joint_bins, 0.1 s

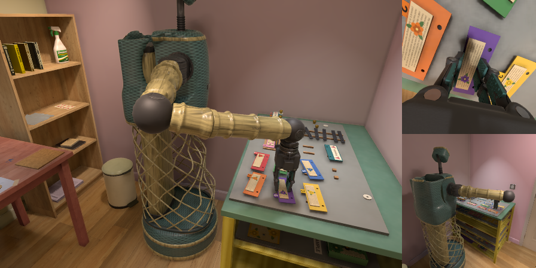R joints 88 81 78 113 -96 -77 -60, 601 -504 42, 1 0 -100, 100 6 1, 32. Torso joints 706. Base. Camera 470 -1342 632, -20 88 -43, 97 23 0

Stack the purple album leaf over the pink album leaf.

128 128 128 128 128 128 128 56 128 128 128 128
